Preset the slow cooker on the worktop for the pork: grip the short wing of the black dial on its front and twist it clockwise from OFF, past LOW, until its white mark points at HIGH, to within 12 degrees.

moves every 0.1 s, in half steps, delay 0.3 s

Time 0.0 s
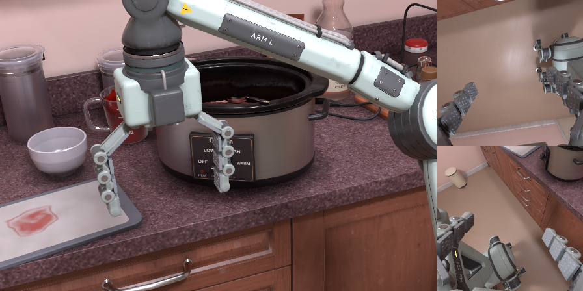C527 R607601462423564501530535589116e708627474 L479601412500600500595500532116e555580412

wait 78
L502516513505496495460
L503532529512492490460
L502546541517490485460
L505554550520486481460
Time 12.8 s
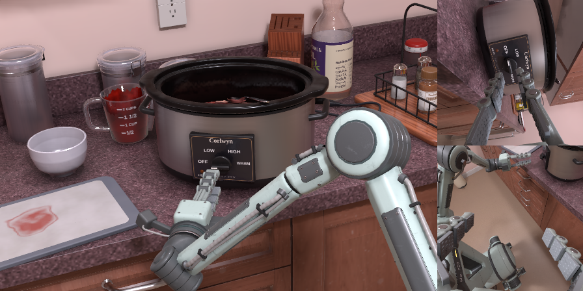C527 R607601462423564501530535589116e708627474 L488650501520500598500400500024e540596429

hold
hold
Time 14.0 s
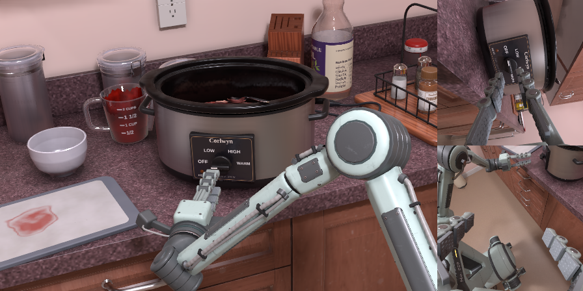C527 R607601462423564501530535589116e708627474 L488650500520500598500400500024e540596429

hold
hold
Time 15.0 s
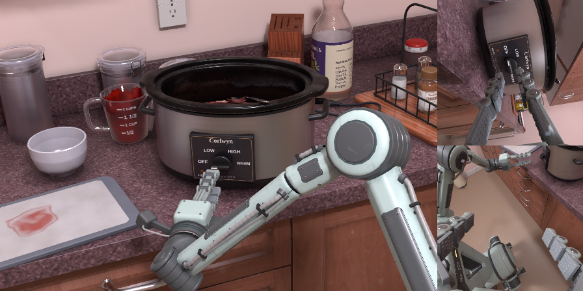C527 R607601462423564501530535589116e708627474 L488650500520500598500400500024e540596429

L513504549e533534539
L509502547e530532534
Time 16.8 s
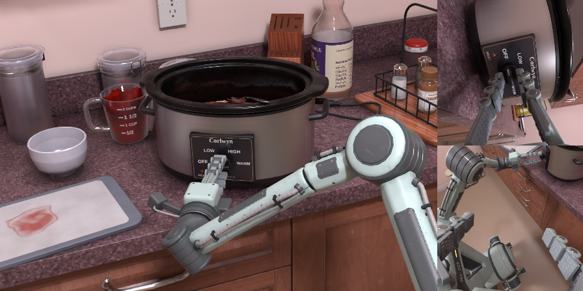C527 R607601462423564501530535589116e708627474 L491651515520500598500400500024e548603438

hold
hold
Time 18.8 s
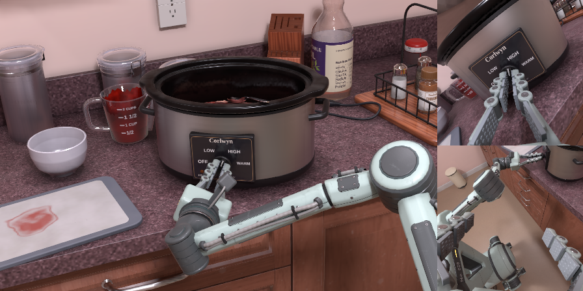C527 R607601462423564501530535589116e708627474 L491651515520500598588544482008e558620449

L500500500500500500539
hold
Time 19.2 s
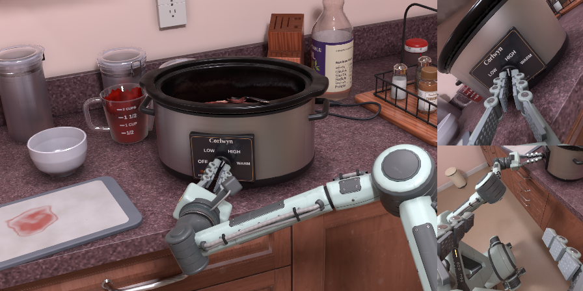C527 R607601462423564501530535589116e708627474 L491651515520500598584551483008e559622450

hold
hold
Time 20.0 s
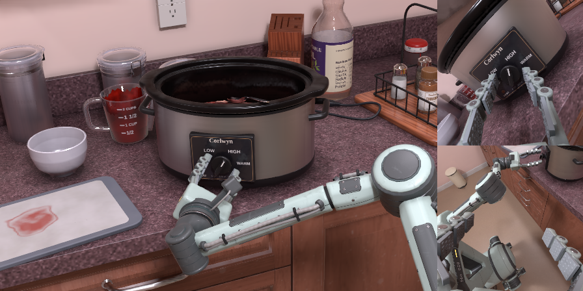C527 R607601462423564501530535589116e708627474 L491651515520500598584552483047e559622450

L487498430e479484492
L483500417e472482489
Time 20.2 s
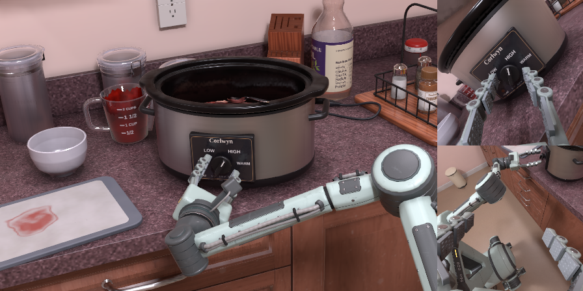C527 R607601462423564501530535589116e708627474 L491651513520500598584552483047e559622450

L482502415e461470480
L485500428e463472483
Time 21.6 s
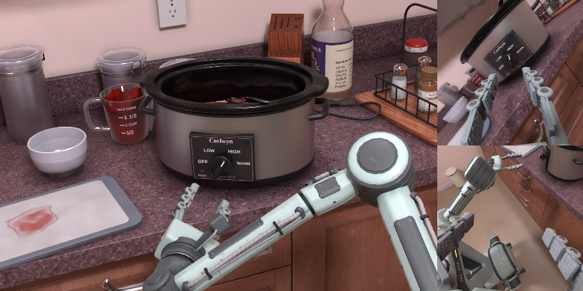C527 R607601462423564501530535589116e708627474 L486651488520500598584552483047e548614445

hold
hold
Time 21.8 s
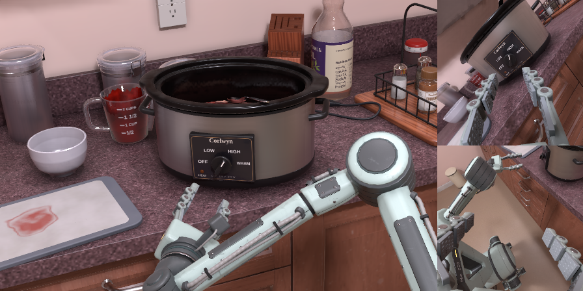C527 R607601462423564501530535589116e708627474 L486651488520500598584552483047e548614445

hold
hold
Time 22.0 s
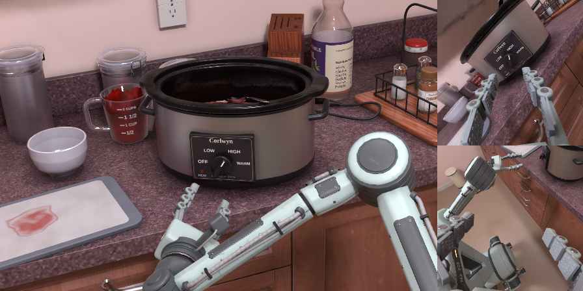C527 R607601462423564501530535589116e708627474 L486651488520500598584552483047e548614445

hold
hold
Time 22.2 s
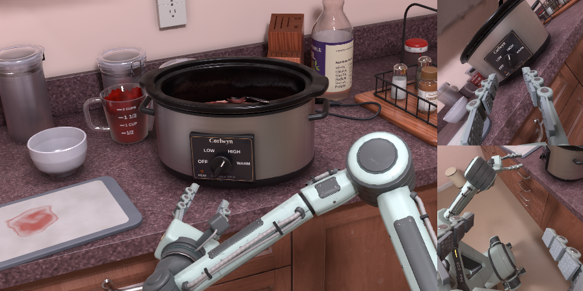C527 R607601462423564501530535589116e708627474 L486651488520500598584552483047e548614445

hold
hold
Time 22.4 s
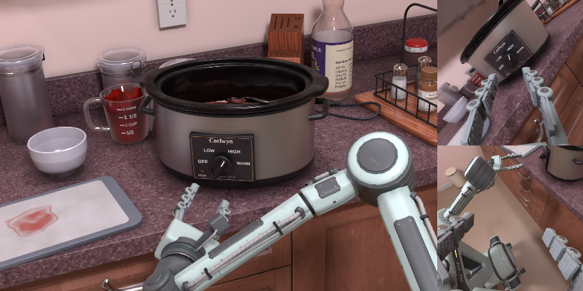C527 R607601462423564501530535589116e708627474 L486651488520500598584552483047e548614445

hold
hold
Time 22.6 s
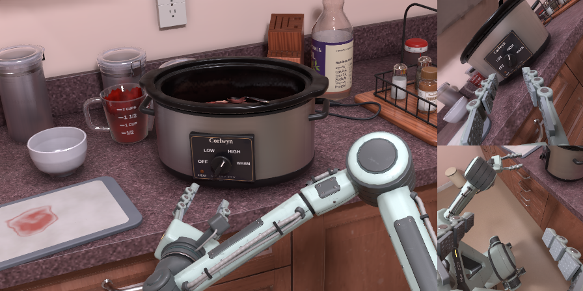C527 R607601462423564501530535589116e708627474 L486651488520500598584552483047e548614445

hold
hold
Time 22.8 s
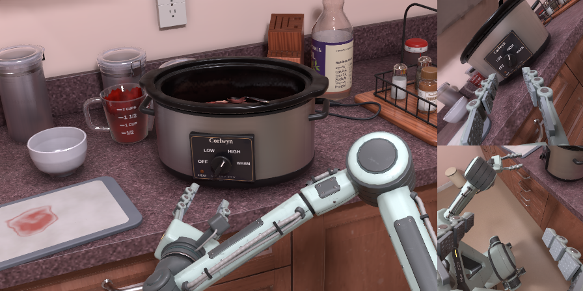C527 R607601462423564501530535589116e708627474 L486651488520500598584552483047e548614445

hold
hold
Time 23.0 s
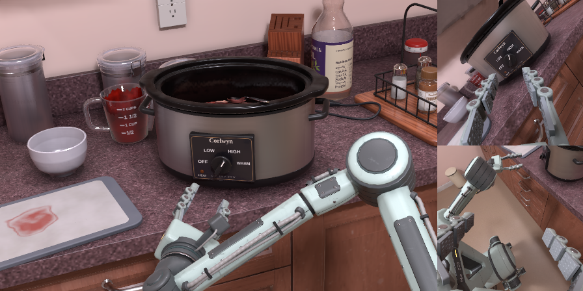C527 R607601462423564501530535589116e708627474 L486651488520500598584552483047e548614445

hold
hold
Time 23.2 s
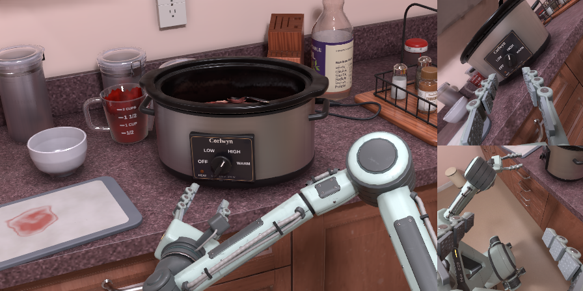C527 R607601462423564501530535589116e708627474 L486651488520500598584552483047e548614445

done
